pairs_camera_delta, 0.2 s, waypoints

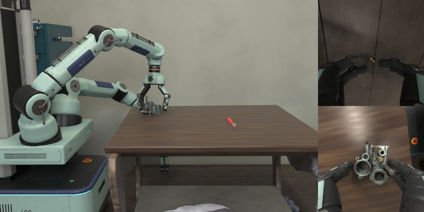R -29 4 1844, -3 100 1, -95 -3 31, 99, tips 0 -62 177, 15 60 178, -15 60 178. L 30 410 2294, 2 98 18, -10 -18 98, 28, tips 0 30 159, 15 -21 160, -15 -19 160. Camera 863, -2 -98 -18

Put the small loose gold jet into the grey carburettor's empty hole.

R: grip=+1 thumb thumb_x=+0 thumb_y=+0 thumb_z=+0 index index_x=+0 index_y=+0 index_z=+0 middle middle_x=+0 middle_y=+0 middle_z=+0 | L: position x=+0 y=+0 z=+0 grip=-7 thumb thumb_x=+0 thumb_y=-5 thumb_z=+0 index index_x=+0 index_y=+4 index_z=+0 middle middle_x=+0 middle_y=+2 middle_z=+0
